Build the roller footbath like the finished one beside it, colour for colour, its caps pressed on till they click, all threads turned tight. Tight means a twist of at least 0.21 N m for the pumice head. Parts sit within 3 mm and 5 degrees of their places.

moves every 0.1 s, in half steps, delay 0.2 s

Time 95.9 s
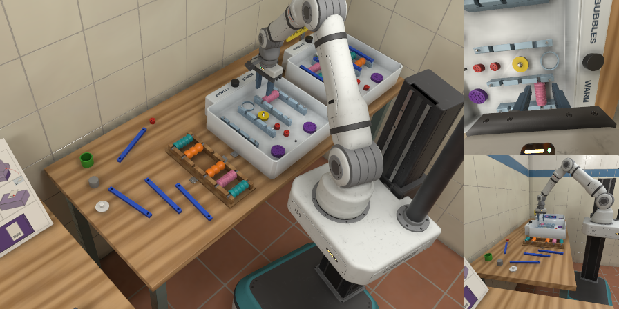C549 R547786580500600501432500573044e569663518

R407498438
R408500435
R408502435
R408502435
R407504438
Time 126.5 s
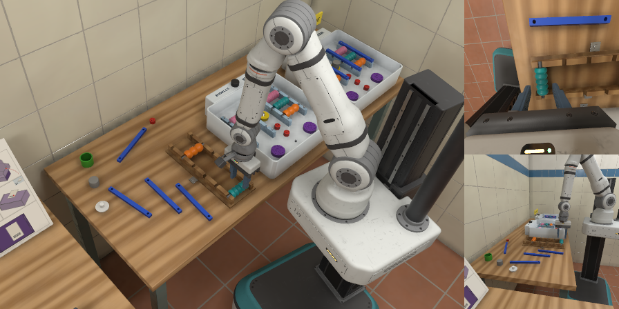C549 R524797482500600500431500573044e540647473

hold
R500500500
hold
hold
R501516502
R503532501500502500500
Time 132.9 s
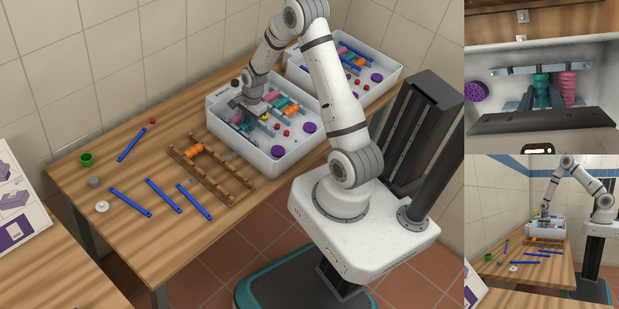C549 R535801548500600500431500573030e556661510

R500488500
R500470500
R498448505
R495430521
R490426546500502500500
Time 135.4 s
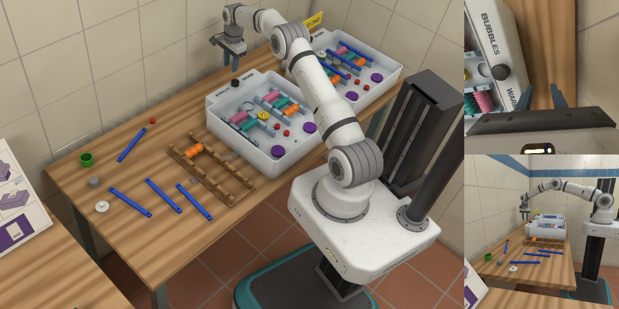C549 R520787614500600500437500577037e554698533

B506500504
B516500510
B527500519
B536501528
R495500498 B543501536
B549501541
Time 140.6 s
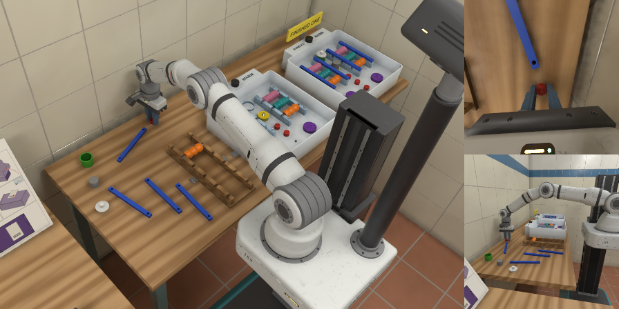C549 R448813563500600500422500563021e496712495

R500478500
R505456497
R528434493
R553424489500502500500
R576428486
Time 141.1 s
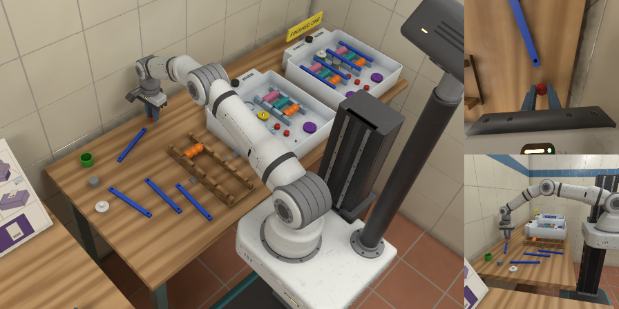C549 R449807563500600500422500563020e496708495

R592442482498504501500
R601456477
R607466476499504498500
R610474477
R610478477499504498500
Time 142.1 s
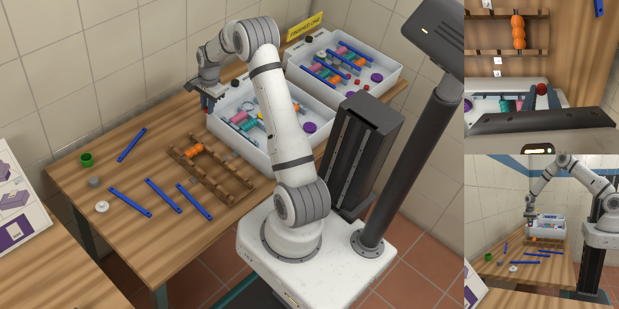C549 R501786551499600500426499567020e524666488

R612494476499504498500
R611496475
R611498475500504500500
R610500477
R610500477499504498500
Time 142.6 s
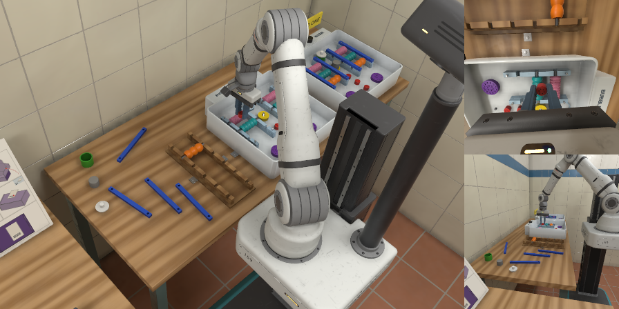C549 R531785545500600500428500569020e540657485

R612504476
R612508476500502500500
R610518477500504500500
R604528478
R577532483
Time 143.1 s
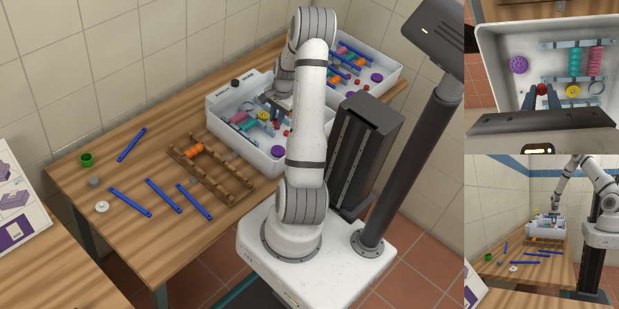C549 R560786538499600500430499571020e556654482

R537520492501502497500
R508506498
hold
hold
hold
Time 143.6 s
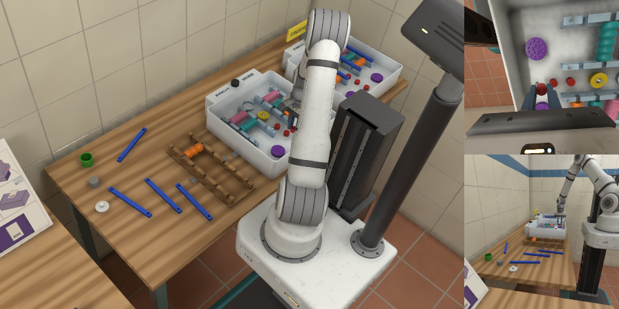C549 R573791535500600500431500572020e565656484

R495500498 B499500499
R491500496 B497500498
R486500491500498500500 B494500496
R485498488 B491500493
R481498485 B488500490
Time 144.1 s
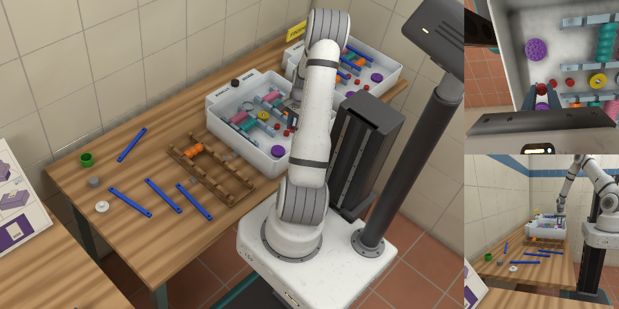C549 R573791535501600500431500572020e564656484

R477500482 B487500488
R475500482 B486501487
R472500481500498500500 B486501488
R474500484 B488502490
R475500486498496501500 B490502492
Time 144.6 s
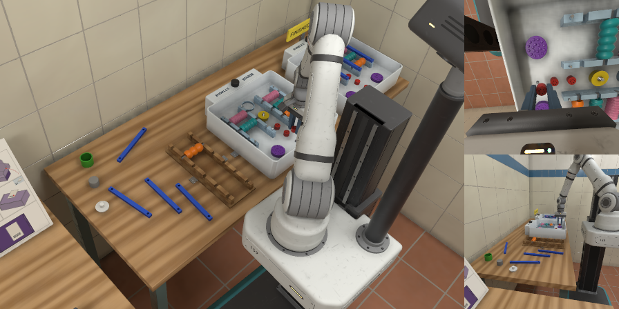C549 R574791536501600500432500574020e567654487

R478498489 B492503494
R485498492500498500500 B496503497
R491500496500498500500
R491500496
R496500497500498500500
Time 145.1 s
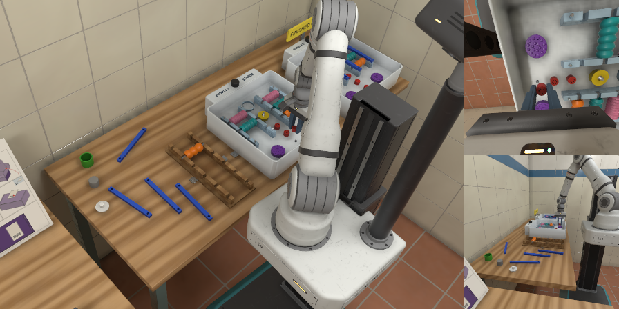C549 R574791536500600500432500573020e569652489

R500500500
hold
hold
hold
R510490497 B500500500
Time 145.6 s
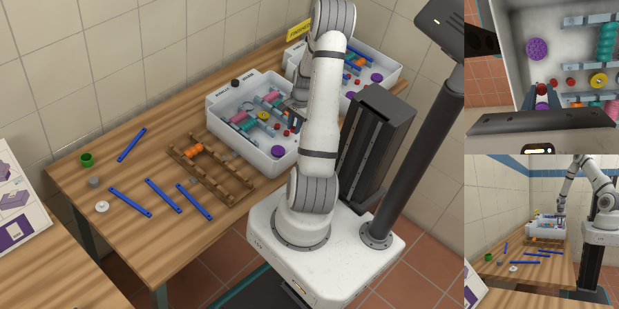C549 R573791535500600500431500572020e568652489

R519486497
R522514495
R521550496
R513554498
R504536500
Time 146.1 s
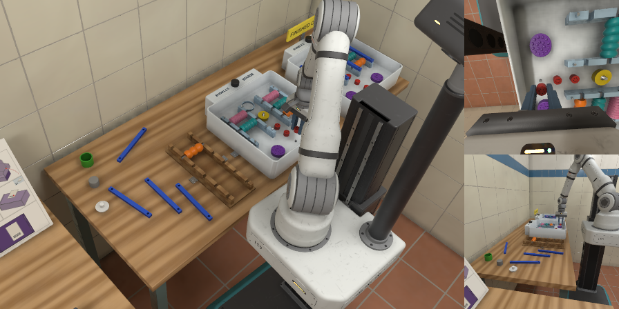C549 R577793535500600500431500572020e570652489

R499520498
R497512499
R500506500
R500502500
hold
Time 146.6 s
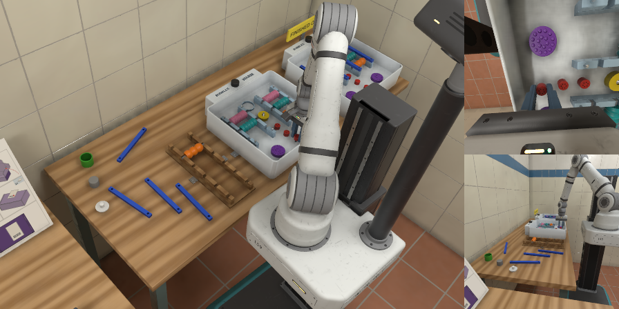C549 R578800535500600500431500572020e572658495

hold
R498506501
R498510501
R498512501
R500510500
R500510500
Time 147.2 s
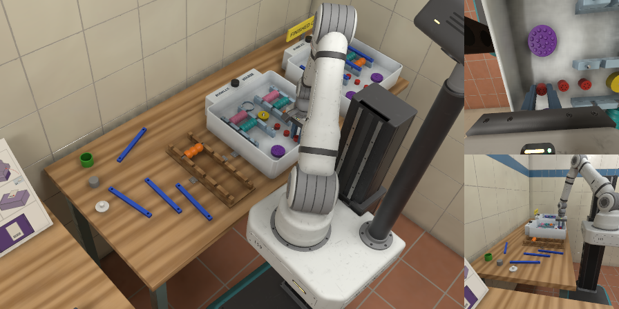C549 R578802535500600500431500572020e572659496

R500510500
R500508500
hold
hold
R500500500
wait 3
R500500500500500500510
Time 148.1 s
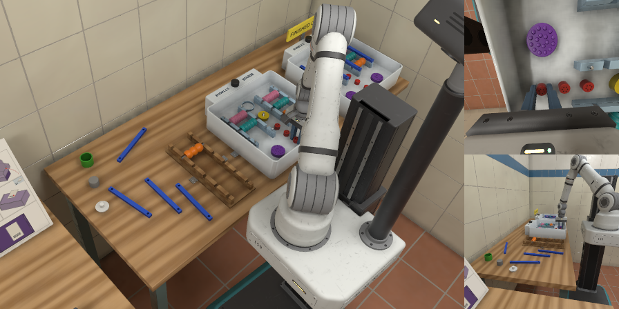C549 R578804535500600500431500572020e572661497

R500500500500500500509
hold
hold
R500494500
R500484500
R499476498
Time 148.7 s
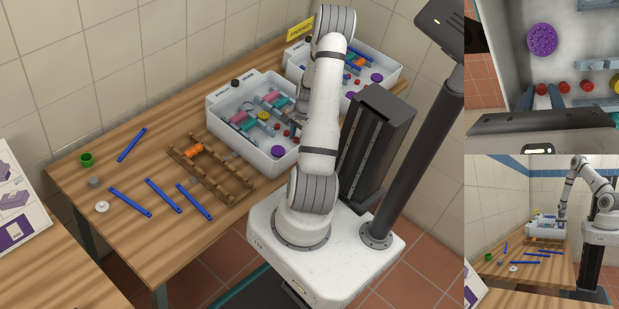C549 R578804535500600500431500572029e572661497

R499480498
R500488500
hold
hold
R499500498500500500471
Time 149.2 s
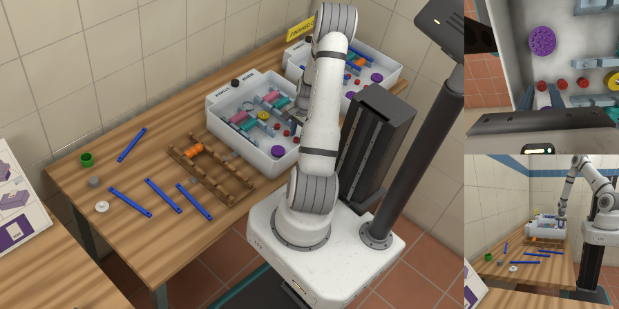C549 R578800535500600500431500572029e571658494

hold
hold
hold
hold
hold
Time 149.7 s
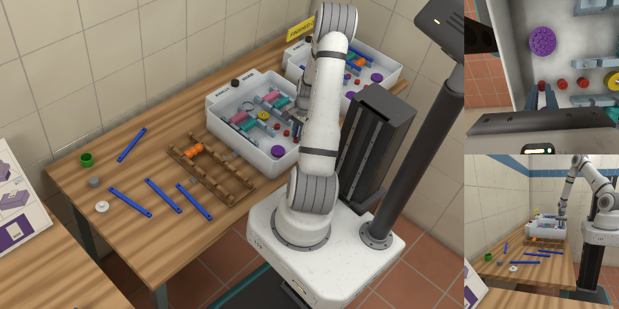C549 R578800535500600500431500572009e571658494

hold
R500506500
R500512500
R498516501
R500520500
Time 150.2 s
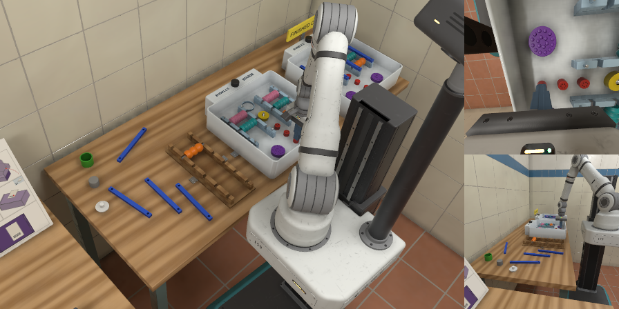C549 R578801535500600500431500572000e571658495

R500526500
R500532500
R500534500
hold
hold
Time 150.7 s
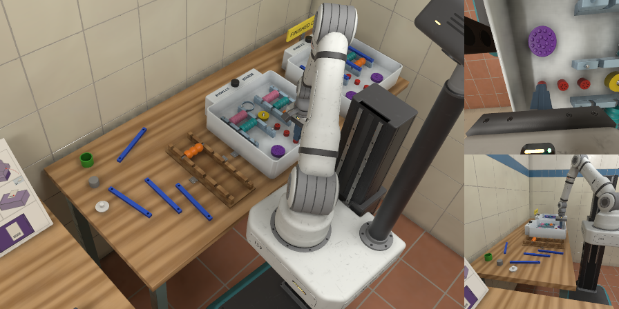C549 R578801535500600500431500572000e572659496

R500512500
R500488500
R498446501
R495406498501500502540
R487388497501500502540
R477392494500498500540
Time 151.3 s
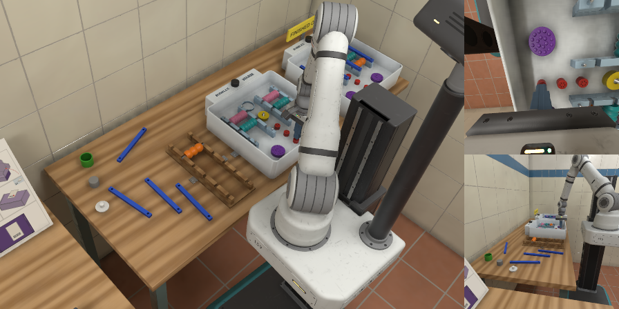C549 R578797535500600499431501572000e571656492

R453408488499496498540
R429432480500494500540
R406464474500492500500
R395488471500490500500
R390500469498490501500
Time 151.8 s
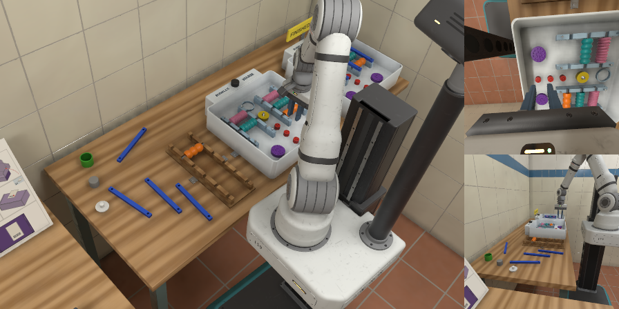C549 R568771532500600500429500571026e564641473

R391500471498490501500
R389500472500490500500
R388500470501490502500
R388502470501490502500
R389502472499490503500
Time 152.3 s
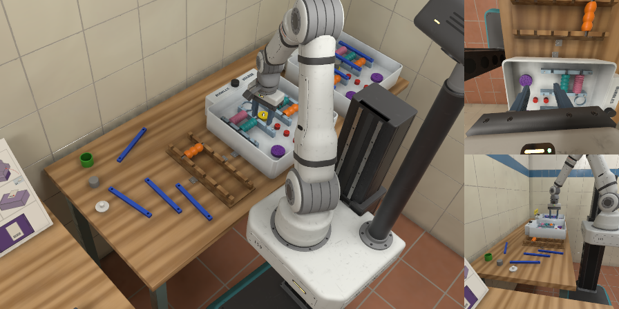C549 R539770525501600500423501564048e551639468

R389500472498490501500
R388500470500492500500
R388502470501492502500
R388502470499490503500
R389500472498490501500
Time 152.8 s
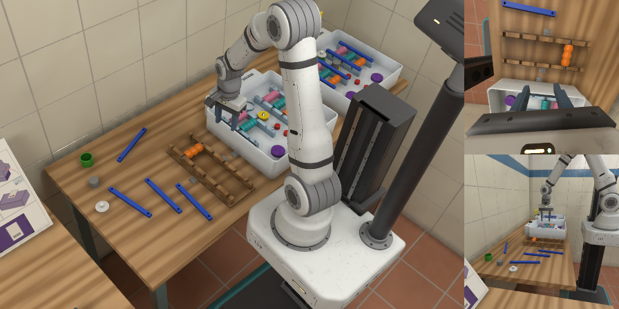C549 R510769517501600500418501557048e538640465

R389500472500490500500
R388500470501490502500
R390502469499490503500
R391500471499490503500
R389500472500490500500
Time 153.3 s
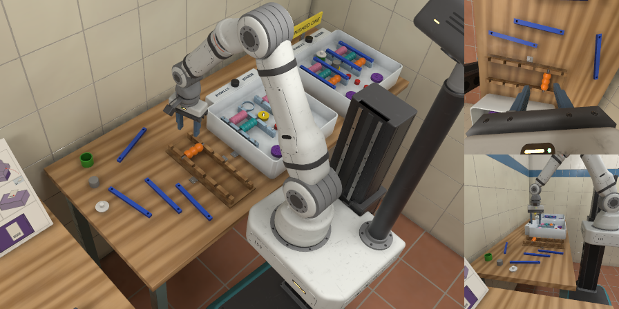C549 R480770509501600500413500549048e524644463

R388500470500490500500
R390502469498490501500
R391502471499490503500
R391502471501490502500
R391508471501490502500
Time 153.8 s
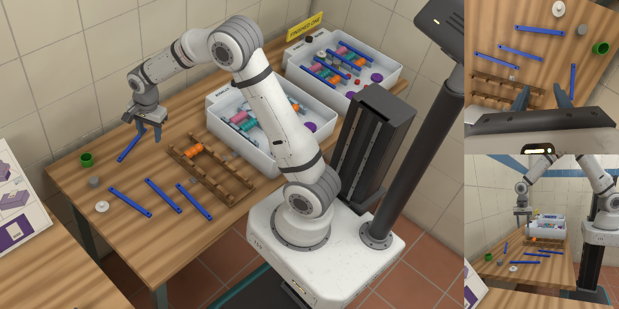C549 R451770501501600500409501541048e508651460

R392520470500492500500
R399536473498492501500
R406552474499492503500
R422572479501492502500
R437588483501494502500
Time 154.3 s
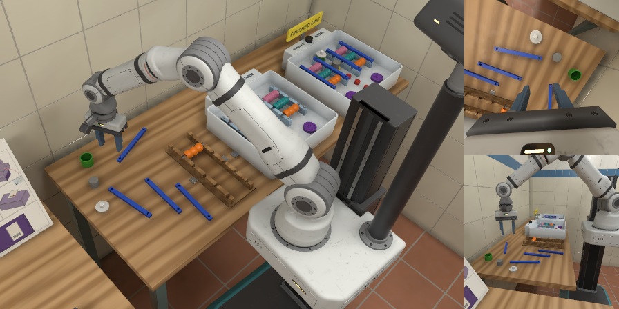C549 R422774494501600500406501533048e491665458

R459598490
R478594496
R493570499500498500500
R498544501
R500524500
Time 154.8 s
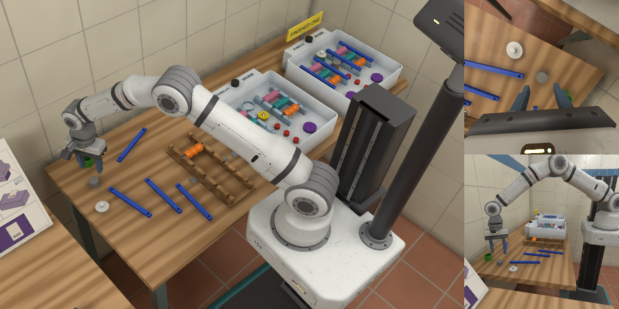C549 R407796490500600500404500529048e478686459

R500512500
R500506500
hold
hold
R501500502
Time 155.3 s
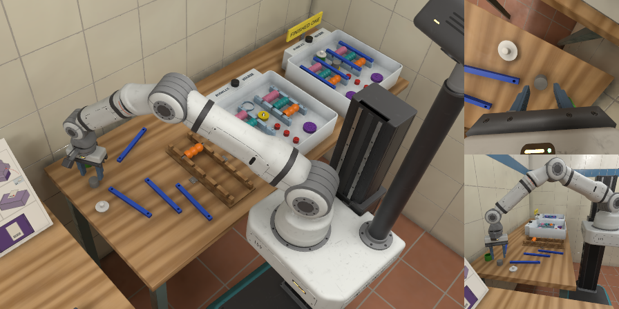C549 R407803490500600500404500528048e476690460

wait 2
R501512497
R502524495
R502532495
R501530497
R500522500
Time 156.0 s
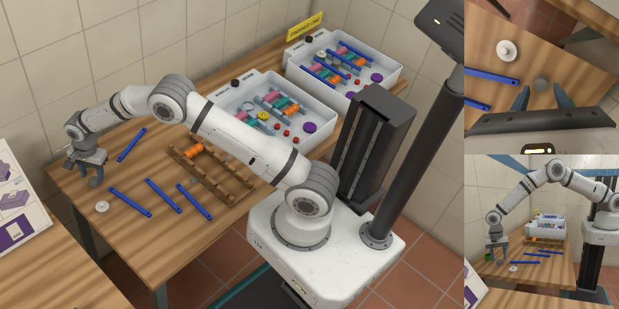C549 R407806489500600500404500528048e475692460

R500512500
R500506500
hold
hold
R500498500500500500460
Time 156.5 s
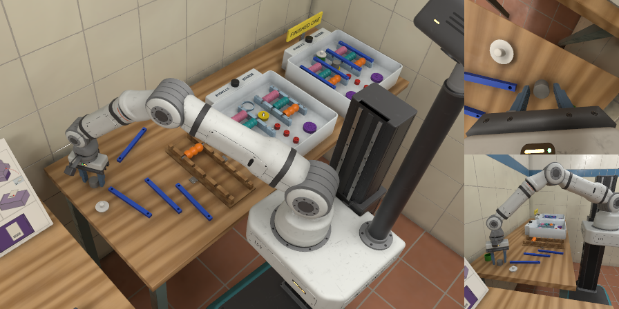C549 R407811489500600500404500528048e474695460

R502498499500500500460
R502500499500500500460
R500500500500500500460
R500500500500500500462
hold
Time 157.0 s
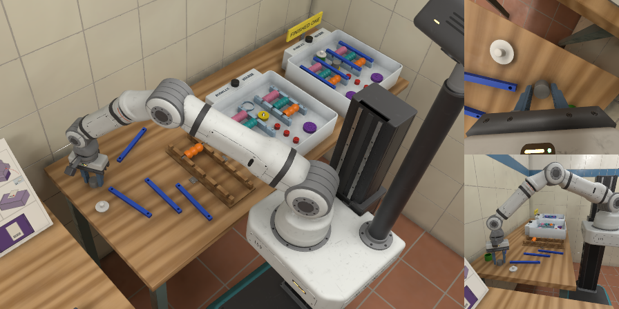C549 R407811489500600500404500528033e474695460

R500496500
R501480502
R506460504
R523438513500498500500
R543426523500494500500
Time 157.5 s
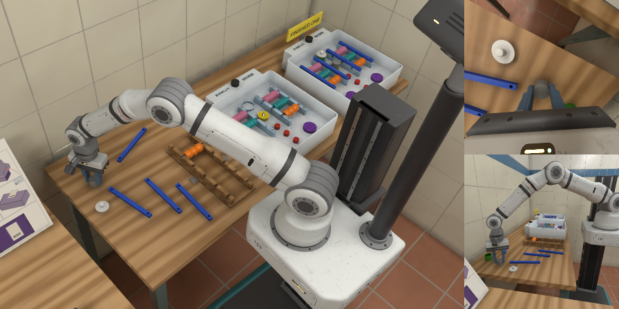C549 R407808489500600500404500528030e474694460

R565432534500492500500
R580444542500490500500
R587458547500488500500
R591466550499488498500
R593472549499488498500
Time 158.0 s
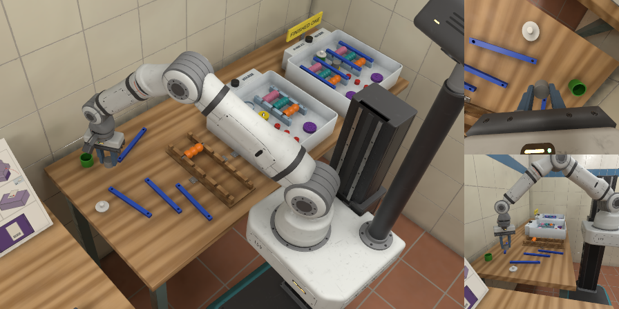C549 R423792497499600500402499522030e485676462

R594478551500488500500
R595482550500488500500
R596484552499488498500
R596488552501488497500
R596492552502488499500
